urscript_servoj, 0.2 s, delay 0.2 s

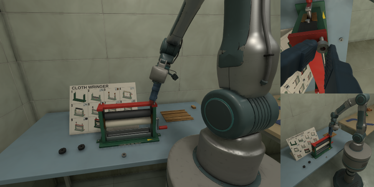R joints -23 3 133 27 49 -76, 312 212 247, -17 30 -94, -97 14 22, 19. Torso joints 197. Base. Camera -294 220 481, 94 8 -33, 8 -100 -2
servoj([-0.4009, 0.0589, 2.3240, 0.4702, 0.8539, -1.3257])
rq_move(200)
set_torso([0.197])
set_base([0.000, 0.000, 0.0000])

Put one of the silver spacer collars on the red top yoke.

servoj([-0.4037, 0.0923, 2.3454, 0.4926, 0.8031, -1.3566])
rq_move(211)
set_base([0.000, 0.000, -0.0001])
